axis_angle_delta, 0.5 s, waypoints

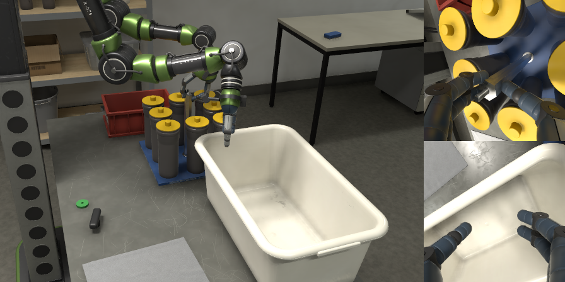R 478 -480 333, -1 0 -100, 43 90 0, 61, tips 0 -39 145, 12 39 147, -12 38 146. L 493 -64 274, -46 17 -87, 82 -30 -49, 18, tips 0 17 144, 12 -16 145, -12 -19 146. Base. Camera -24 -1627 1038, 32 80 -50, 94 -35 4

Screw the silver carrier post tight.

right position: 0.0 0.0 0.0; gripper: 6.1; thumb: 0.0 0.0 0.0; index: 0.0 0.0 0.0; middle: 0.0 0.0 0.0
left position: 0.0 -0.1 0.1; rotation: -0.01 0.02 1.00 13.7; gripper: 2.9; thumb: 0.0 0.8 0.1; index: 0.0 -0.8 0.1; middle: 0.0 -0.7 0.0
base: 0.0 0.0 0.0
